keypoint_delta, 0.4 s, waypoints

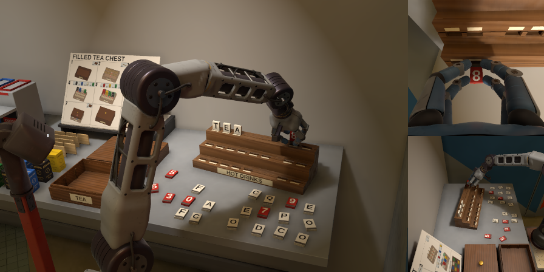R 250 590 1170, 31 82 49, -86 2 51, 15, tips 18 -15 146, 18 16 146, -18 20 147, -18 -20 147. Base. Camera 1510, -2 44 90, 100 6 0

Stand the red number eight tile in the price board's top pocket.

R501506498496499501504499497i500500500m500496499r500504498 B500500500
